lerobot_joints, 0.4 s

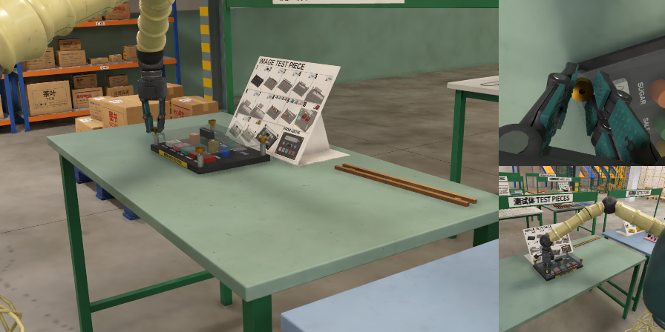R joints 111 -7 49 71 -51 -59 19, 795 228 81, 0 1 -100, 66 -75 -1, 21. Torso joints 680. Base. Camera -302 -1289 466, 68 68 -27, 70 -71 -3
{"j1.pos": 110.7, "j2.pos": -7.4, "j3.pos": 48.6, "j4.pos": 71.4, "j5.pos": -50.9, "j6.pos": -59.3, "j7.pos": 18.6, "grip.pos": 19, "t1.pos": 680.3, "forward.pos": 0.0, "left.pos": 0.0, "turn_left.pos": 0.0}

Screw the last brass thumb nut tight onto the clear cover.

{"j1.pos": 114.6, "j2.pos": -11.7, "j3.pos": 40.5, "j4.pos": 71.1, "j5.pos": -39.6, "j6.pos": -55.1, "j7.pos": 65.0, "grip.pos": 0, "t1.pos": 680.8, "forward.pos": -0.1, "left.pos": 0.0, "turn_left.pos": 0.0}
